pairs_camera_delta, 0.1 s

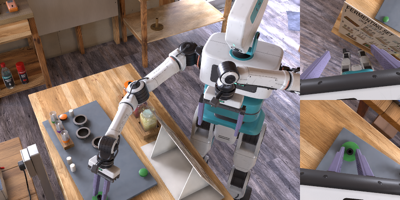R -212 403 1514, -18 88 44, -84 -37 40, 34. L 255 99 1340, 1 72 69, -91 -28 30, 128. Base. Camera 1374, -1 -72 -69

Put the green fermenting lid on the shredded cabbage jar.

R: position x=+0 y=+0 z=+0 rotation rx=-0.1 ry=+0.0 rz=+0.0 grip=-34
